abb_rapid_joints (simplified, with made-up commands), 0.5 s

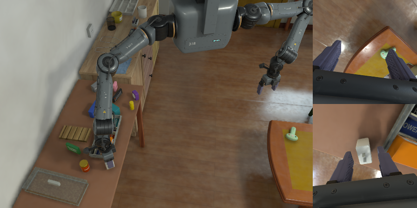R joints 82 59 -115 57 -60 13 -11, 480 -594 725, 0 0 -100, -97 -23 0, 51. L joints 63 97 -106 136 -56 -27 129, 187 399 746, 0 0 -100, -14 99 0, 94. Torso joints 580. Base. Camera 1256 -470 1974, -66 11 -74, 19 98 -2
T_ROB_R: MoveAbsJ [81.7,59.4,-115.2,56.9,-60.0,13.4,-11.3], v10, fine, tool0;
T_ROB_R: g_MoveTo 51.4;
T_ROB_L: MoveAbsJ [63.5,97.0,-105.9,136.5,-55.8,-26.7,128.9], v10, fine, tool0;
T_ROB_L: g_MoveTo 94.0;
Set_torso [580.2];
Set_base [0.0,0.0,0.0];

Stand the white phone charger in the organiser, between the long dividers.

T_ROB_R: MoveAbsJ [80.5,58.3,-115.3,55.6,-59.3,13.6,-11.2], v20, fine, tool0;
T_ROB_R: g_MoveTo 22.4;
